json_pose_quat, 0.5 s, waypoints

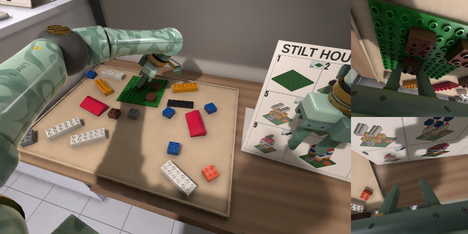R 496 -126 131, 0 0 -100, 23 -97 0, 43. L 620 404 39, -13 56 -82, -97 -23 0, 30. Base. Head 27 48. Camera 194 35 440, 60 30 -74, 45 -89 0
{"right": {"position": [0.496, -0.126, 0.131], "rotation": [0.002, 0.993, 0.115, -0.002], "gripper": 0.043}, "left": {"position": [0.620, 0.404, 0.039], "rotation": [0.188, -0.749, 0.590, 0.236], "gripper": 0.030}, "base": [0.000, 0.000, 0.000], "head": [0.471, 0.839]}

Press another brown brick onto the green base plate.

{"right": {"position": [0.497, -0.126, 0.131]}, "left": {"position": [0.621, 0.404, 0.037], "rotation": [0.187, -0.749, 0.590, 0.236], "gripper": 0.043}, "head": [0.470, 0.839]}
